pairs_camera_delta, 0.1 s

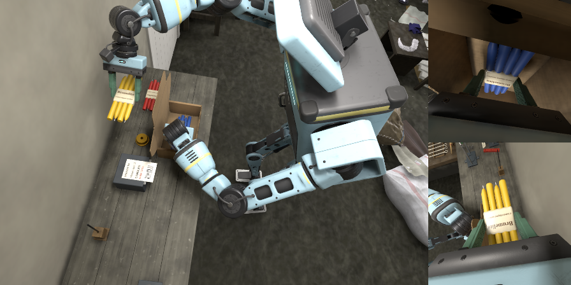R -271 -146 805, -16 85 50, -99 -17 -3, 61. L -139 -44 1121, -3 -3 100, -99 -16 -3, 61. Base. Camera 1022, 10 -45 -89

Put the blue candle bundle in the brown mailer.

R: position x=+0 y=+0 z=+0 grip=-7 | L: position x=+0 y=+4 z=+8 rotation rx=+0.0 ry=+0.1 rz=+0.0 grip=+16
